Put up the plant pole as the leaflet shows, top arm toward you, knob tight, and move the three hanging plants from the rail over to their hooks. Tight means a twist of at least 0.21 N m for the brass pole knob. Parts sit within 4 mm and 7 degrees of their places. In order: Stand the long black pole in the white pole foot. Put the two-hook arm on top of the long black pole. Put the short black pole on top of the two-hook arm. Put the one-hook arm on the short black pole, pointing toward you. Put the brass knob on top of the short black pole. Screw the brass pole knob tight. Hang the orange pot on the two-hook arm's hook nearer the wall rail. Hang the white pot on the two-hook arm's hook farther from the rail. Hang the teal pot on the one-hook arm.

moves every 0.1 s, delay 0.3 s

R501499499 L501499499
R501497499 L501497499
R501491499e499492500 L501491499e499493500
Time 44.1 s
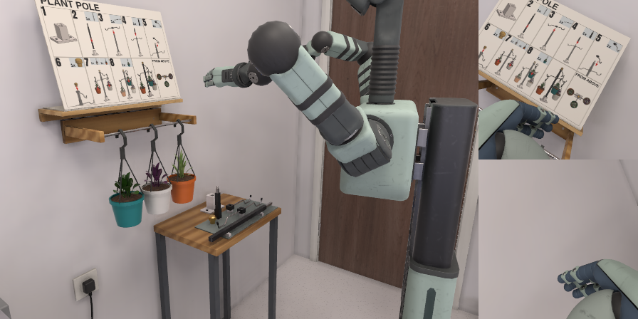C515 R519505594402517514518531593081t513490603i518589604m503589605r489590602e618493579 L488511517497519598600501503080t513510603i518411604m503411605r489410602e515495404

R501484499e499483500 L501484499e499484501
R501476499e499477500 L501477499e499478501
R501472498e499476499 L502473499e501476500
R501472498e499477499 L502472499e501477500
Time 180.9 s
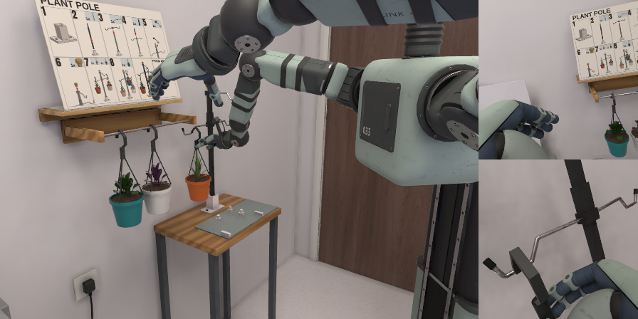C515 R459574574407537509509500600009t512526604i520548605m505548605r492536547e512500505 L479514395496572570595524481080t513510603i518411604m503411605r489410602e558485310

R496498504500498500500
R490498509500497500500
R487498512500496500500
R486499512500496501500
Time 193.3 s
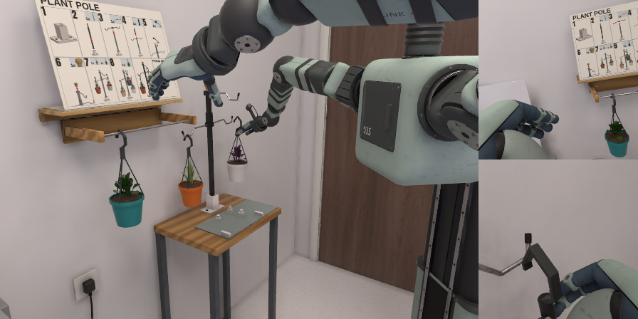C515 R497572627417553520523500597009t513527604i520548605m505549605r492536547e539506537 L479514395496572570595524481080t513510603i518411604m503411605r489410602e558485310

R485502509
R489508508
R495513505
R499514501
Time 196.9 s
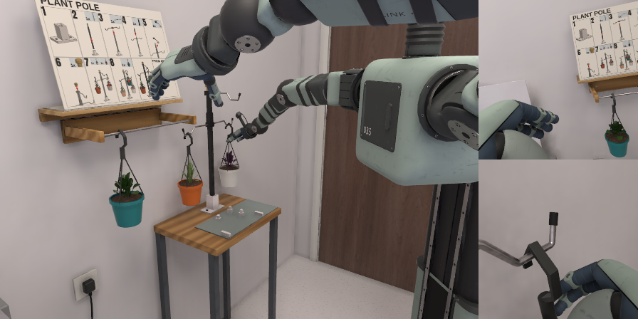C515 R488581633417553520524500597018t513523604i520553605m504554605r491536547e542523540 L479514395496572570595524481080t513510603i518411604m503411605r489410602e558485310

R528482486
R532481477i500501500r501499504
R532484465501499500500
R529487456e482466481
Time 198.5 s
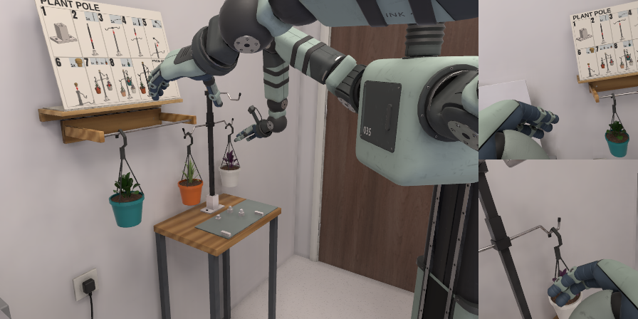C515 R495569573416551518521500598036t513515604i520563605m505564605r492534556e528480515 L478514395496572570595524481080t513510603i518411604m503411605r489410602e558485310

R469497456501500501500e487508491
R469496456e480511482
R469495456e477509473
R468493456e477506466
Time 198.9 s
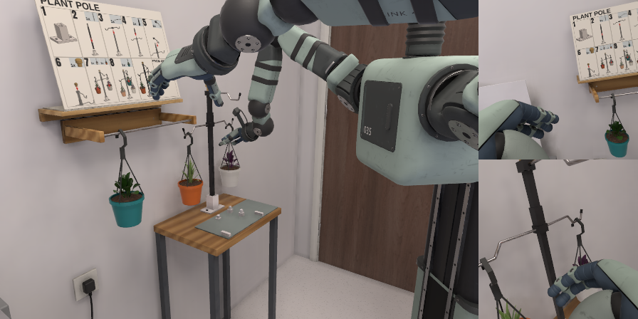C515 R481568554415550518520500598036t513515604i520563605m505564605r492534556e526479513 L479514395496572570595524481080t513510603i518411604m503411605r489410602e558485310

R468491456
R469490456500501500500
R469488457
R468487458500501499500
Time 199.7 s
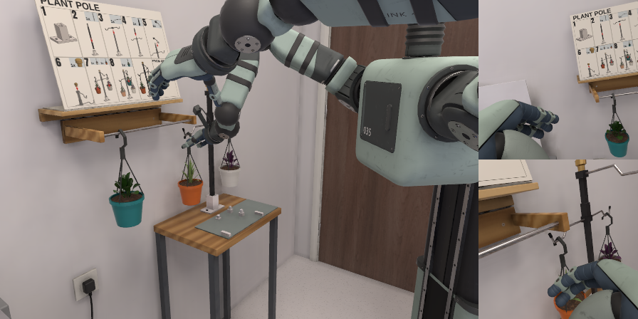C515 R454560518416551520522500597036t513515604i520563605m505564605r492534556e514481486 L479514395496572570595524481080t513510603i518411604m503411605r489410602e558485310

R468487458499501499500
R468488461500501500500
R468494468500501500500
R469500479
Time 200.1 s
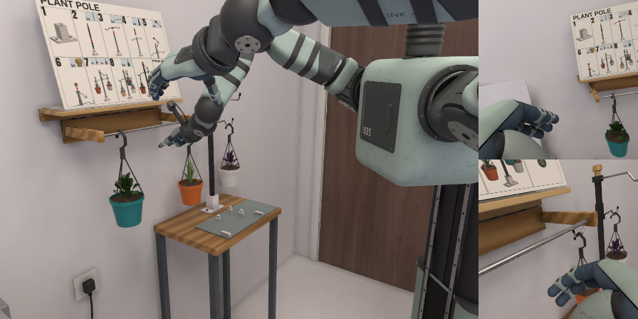C515 R441555500417552521524500597036t513515604i520563605m505564605r492534556e512483473 L479514395496572570595524481080t513510603i518411604m503411605r489410602e558485310

R473506493500500500500
R481508502
R492505504
R499501503
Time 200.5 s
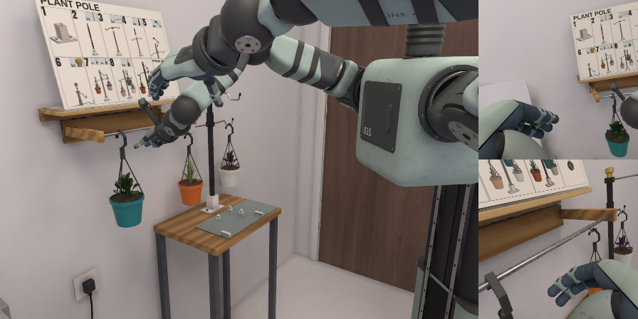C515 R428555490418552522525500597036t513515604i520563605m505564605r492534556e509493464 L479514394496571570595524481080t513510603i518411604m503411605r489410602e558485310

hold
hold
hold
hold
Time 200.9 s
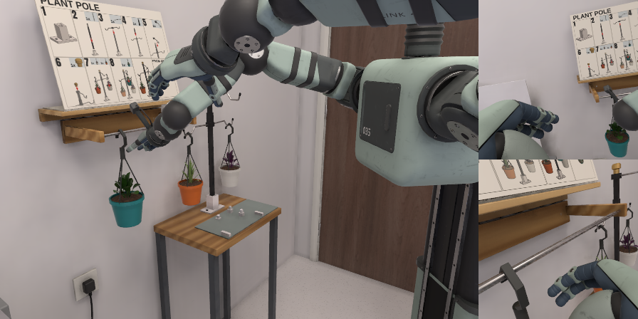C515 R425556491418552522525500597036t513515604i520563605m505564605r492534556e508495463 L479514395496572570595524481080t513510603i518411604m503411605r489410602e558485310

R501501502
R501501504
hold
hold
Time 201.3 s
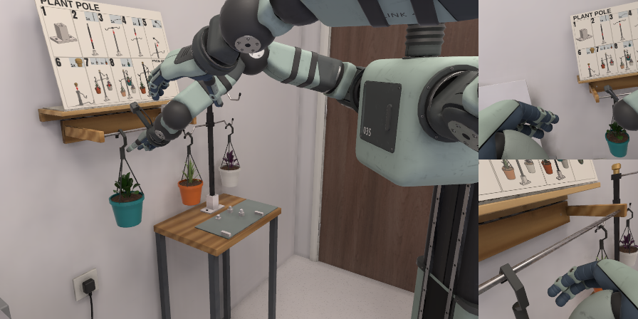C515 R425556491418552522525500597036t513515604i520563605m505564605r492534556e508496463 L479514395496571570595524481080t513510603i518411604m503411605r489410602e558485310

hold
R495504502
R488508504t500504500i500496500m500496500
R484511506t500505500
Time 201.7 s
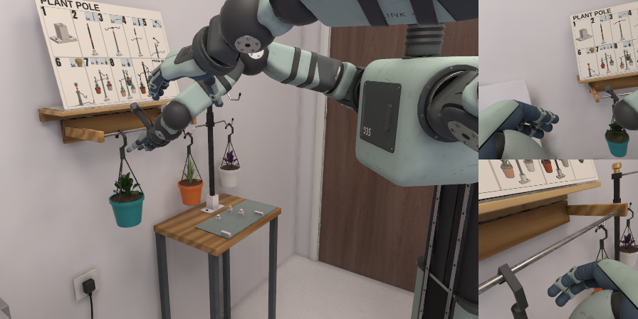C515 R425557492418552522525500597036t513515604i520563605m505564605r492534556e508496464 L479514395496572570595524481080t513510603i518411604m503411605r489410602e558485310

R484510506499499500500i500496500m500496500
R487508505t500504500i500496500m500496500
R490506504t500503500i500496500m500496500
R496503503t500503500i500496500m500496500
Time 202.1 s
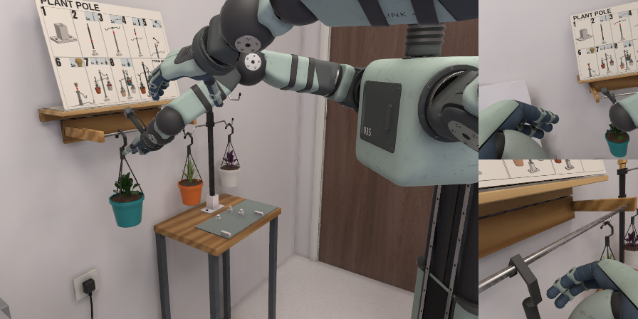C515 R419561494418553521525500597028t513519604i520560605m505560605r492534556e506504463 L478514395496572570595524481080t513510603i518411604m503411605r489410602e558485310

Rt500504500i500496500m501496500
Rt500504500i500496500m501496500
Rt500504500i500496500m500496500
Rt500504500i500496500m500496500
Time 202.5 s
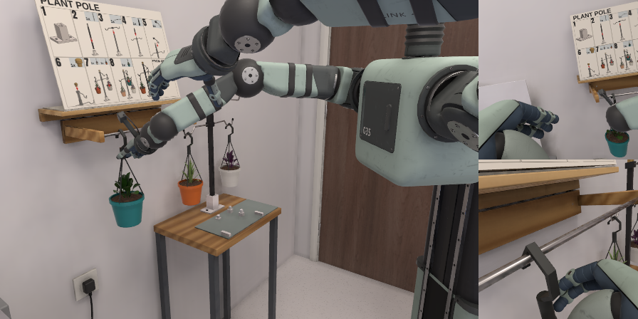C515 R415563494418553521525500597020t513522604i520555605m505555605r492534556e505509462 L479514395496572570595524481080t513510603i518411604m503411605r489410602e558485310

Rt500504500i500495500m500495500
Rt500504500i500495500m500495500
Rt500501500i500499500m500499500
Rt500508497i499497498m499498498r500500499
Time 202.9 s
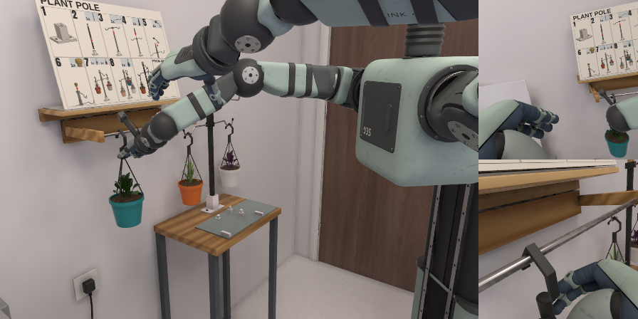C515 R415562495418553521525500597012t513526605i520551605m505551605r492534556e505509462 L479514395496572570595524481080t513510603i518411604m503411605r489410602e558485310

Rt501515495i499495498m499495497r500500497
Rt501518493i499493497m499493496
Rt502516494i499492497
Rm500492497r500500498
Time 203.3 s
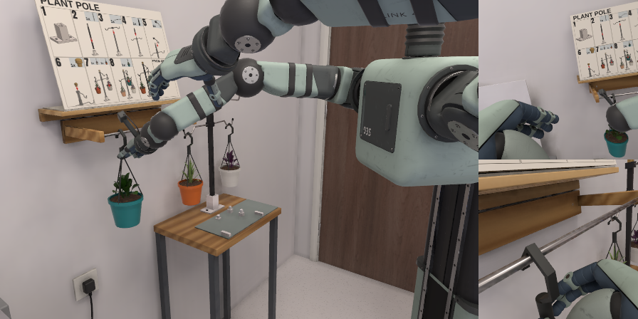C515 R415562494418553521525500597010t513528604i520550605m505551605r492534555e505509462 L479514395496571570595524481080t513510603i518411604m503411605r489410602e558485310

R503499501r500500498
Rt501515495r500500498
hold
Rr500500498
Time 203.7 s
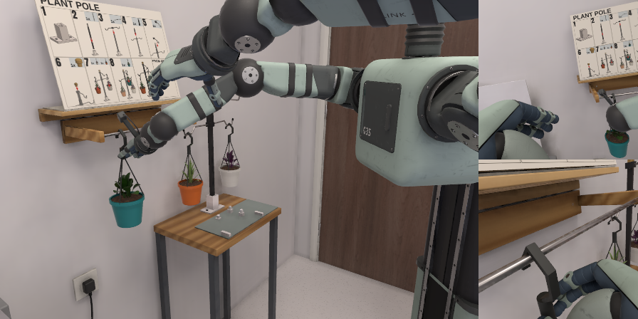C515 R415563494418553521524500597009t513528604i520550605m505550605r492534552e505508462 L479514395496572570595524481080t513510603i518411604m503411605r489410602e558485310

hold
R502496501
R502491501r500501498
R504485499
R507481497
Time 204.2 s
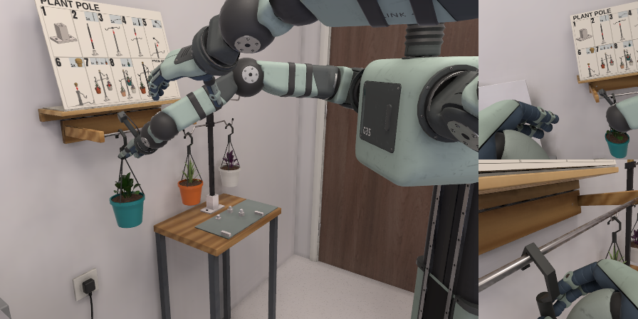C515 R416562494418553521525500597009t513528604i520549605m505550605r492534549e505508463 L479514395496572570595524481080t513510603i518411604m503411605r489410602e558485310

R512482494
R518487490t503516494r499501499
R521493487
R522496486
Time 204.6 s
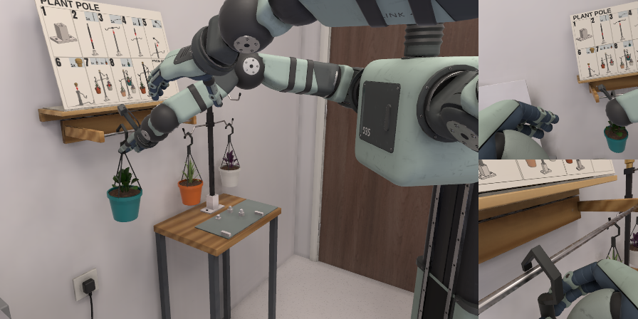C515 R417556493418553521524500597009t512528604i520549605m505551605r492535548e506501463 L478514395496572570595524481080t513510603i518411604m503411605r489410602e558485310

R525497489500498500500
R531496493500495500500
R538494497500491500500
R544493498499488500500
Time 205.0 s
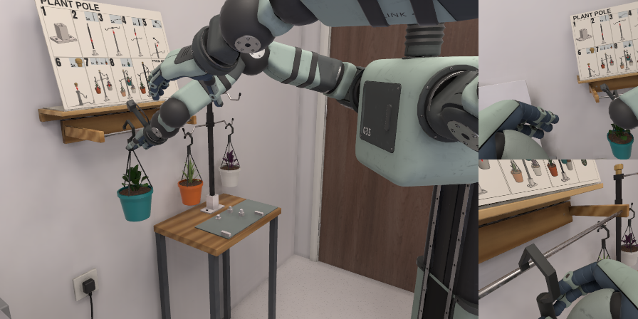C515 R426555487417553520523500597009t513528604i520549605m505551605r491536547e509493462 L478514395496571570595524481080t513510603i518411604m503411605r489410602e558485310

R544493498499488500500
R540494497500490500500
R532495497500491500500t503515495m500491496e513480498
R526496498500493500500e512483493
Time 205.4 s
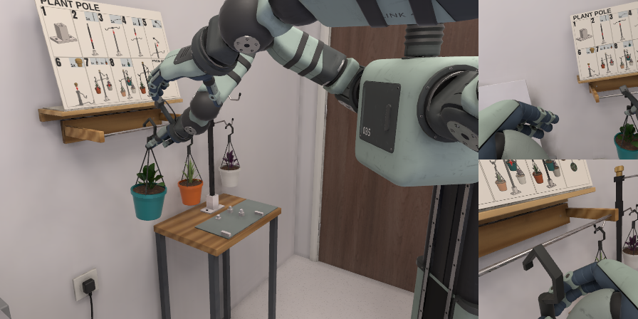C515 R442552485415552507508501600009t513528604i520549605m505551605r491536547e515479469 L479514395496572570595524480080t513510603i518411604m503411605r489410602e558485310

R518497499500495500500e508490495
hold
R503498501
hold
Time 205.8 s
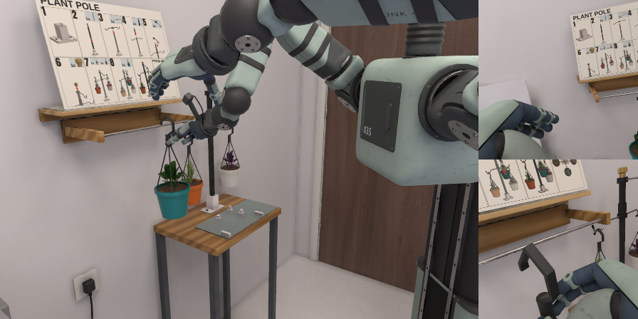C515 R453551484415552498497500600009t513528604i520549605m506550605r491536547e520472468 L479514395496571570595524481080t513510603i518411604m503411605r489410602e558484310

R502499501
B498497496
B494489484
B487477468
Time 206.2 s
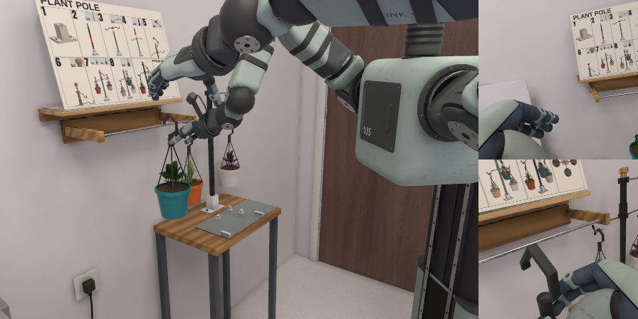C515 R453551484415552497497501600009t513528604i520549605m506550605r491536547e520471468 L478514395496572570595524481080t513510603i518411604m503411605r489410602e558484310

B479466452
B473457439
B469452431
B468450429
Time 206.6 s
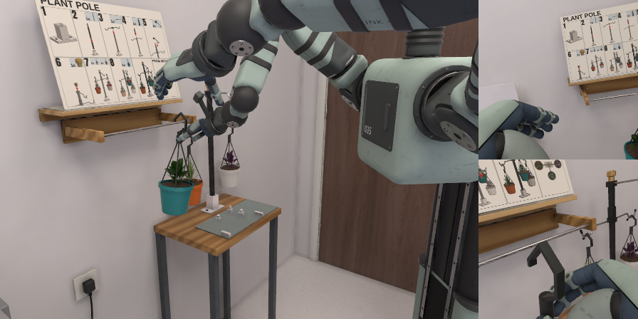C515 R462551502415553504505500600009t515528604i520550605m506549605r491536547e528471484 L480514411502571570593524473080t513510603i518411604m503411605r489410602e553484323

B469452432
B473458439
B479466451
B486477466
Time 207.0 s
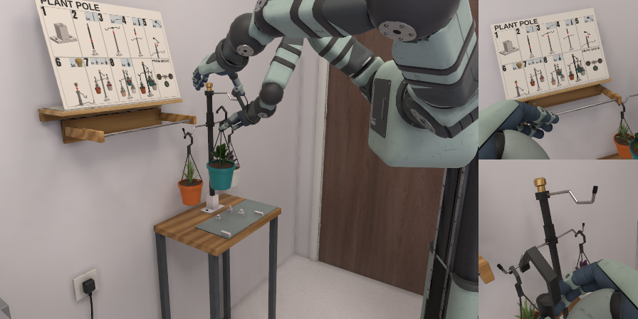C515 R494551552417552521525501597009t512527604i520549605m506550605r491536547e553471517 L493513460516572568586524455080t513510603i518411604m503411605r489410602e546484354

B493488483
Rt503517494
hold
hold
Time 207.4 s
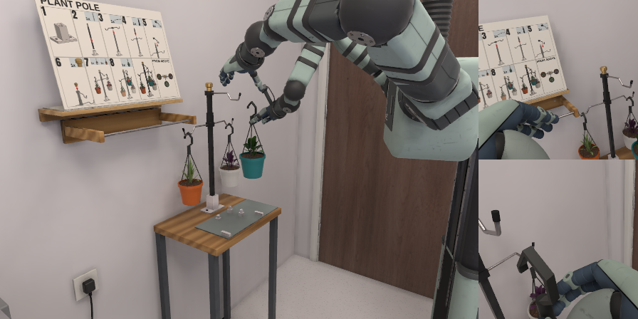C515 R514551574420552529535501594009t512527604i520549605m506550605r491536547e568471533 L503513482523572566581524446080t513510603i518411604m503411605r489410602e544485372

hold
hold
hold
hold
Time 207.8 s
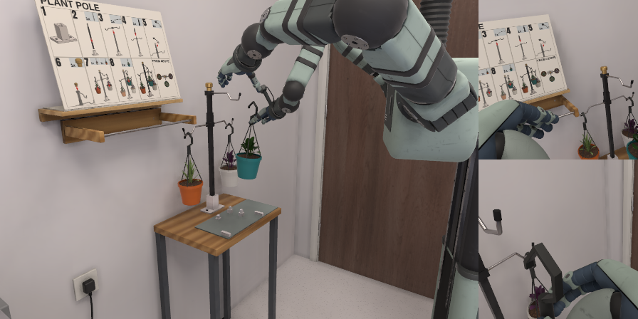C515 R512551571420552530535500594009t514527604i520549605m506549605r491536547e568471533 L502514480523571566581524446080t513510603i518411604m503411605r489410602e544485372

hold
hold
hold
R503498502500496500500
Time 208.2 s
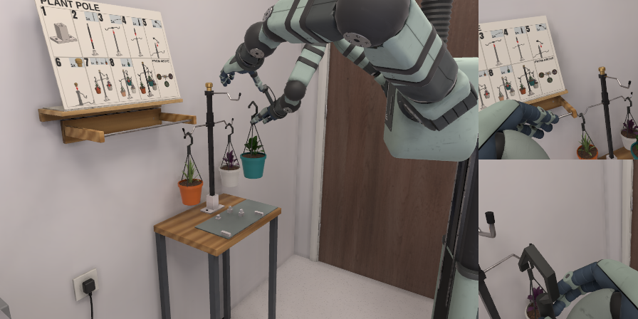C515 R513551573420552530535501594009t513527604i520549605m506550605r491536547e568471533 L503513481523572566581524446080t513510603i518411604m503411605r489410602e544484372

R504497506500492500500
R505496508500489500500
R505495509500487501500
R505495510500484500500
